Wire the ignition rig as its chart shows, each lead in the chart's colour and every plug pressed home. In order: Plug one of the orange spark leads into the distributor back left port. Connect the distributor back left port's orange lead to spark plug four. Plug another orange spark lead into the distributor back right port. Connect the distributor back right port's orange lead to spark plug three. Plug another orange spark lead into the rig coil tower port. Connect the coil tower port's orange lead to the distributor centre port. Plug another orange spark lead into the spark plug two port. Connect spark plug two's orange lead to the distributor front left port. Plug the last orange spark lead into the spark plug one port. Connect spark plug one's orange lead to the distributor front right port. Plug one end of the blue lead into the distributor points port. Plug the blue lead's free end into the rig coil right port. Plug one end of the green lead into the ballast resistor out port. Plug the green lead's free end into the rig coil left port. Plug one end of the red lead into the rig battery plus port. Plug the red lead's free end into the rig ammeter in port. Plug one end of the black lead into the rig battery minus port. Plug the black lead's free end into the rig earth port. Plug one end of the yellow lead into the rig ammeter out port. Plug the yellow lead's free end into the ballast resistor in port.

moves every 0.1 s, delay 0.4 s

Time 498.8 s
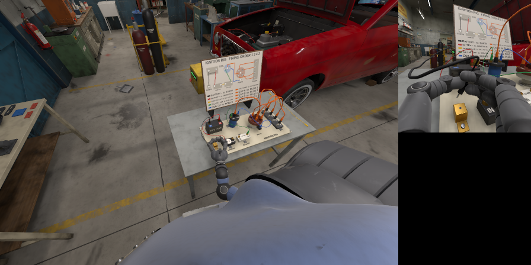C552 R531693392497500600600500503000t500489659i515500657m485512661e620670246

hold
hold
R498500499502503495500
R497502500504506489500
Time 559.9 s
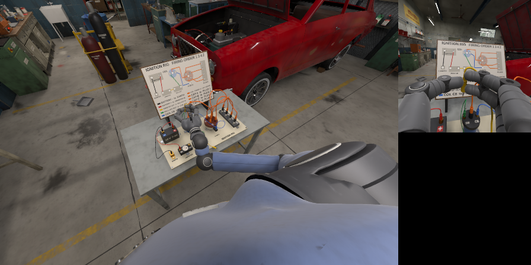C552 R478632404465500594594500535001t500486659i515508660m485511661e612659324

R513490493501497500500
R519488491501495500500
R522487491501493500500
R525485491501493500500
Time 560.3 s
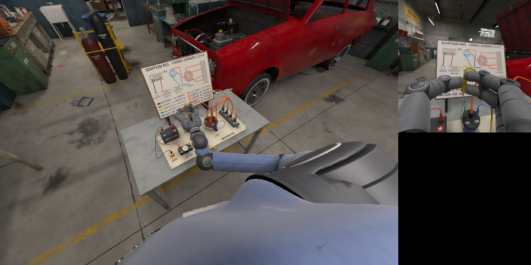C552 R478632404465500594594500535001t500486659i515508660m485511661e612659324

R525484490502492501500
R527483488502492501500
R528482488502492501500
R529482489502491500500
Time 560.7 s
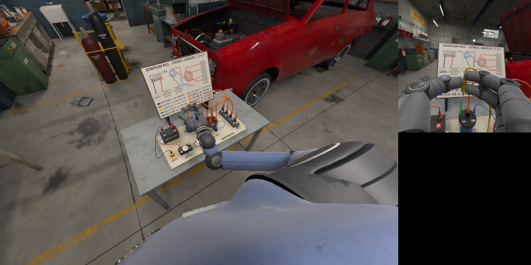C552 R485628401460499592592500540001t500486659i515508660m485511661e626649325

R528483489502491500500
R529483491501492501500
R530484494501493501500
R532484498501494501500
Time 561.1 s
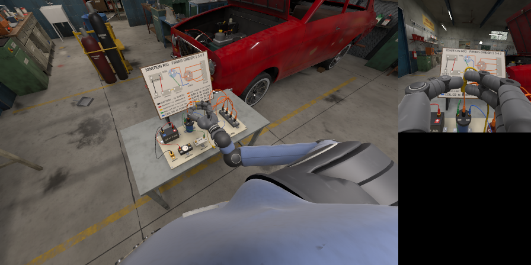C552 R496622397450497587587500550001t500486659i515508660m485511661e646627327

R535485503502494500500
R537487508501495500500
R536489512
R535490515
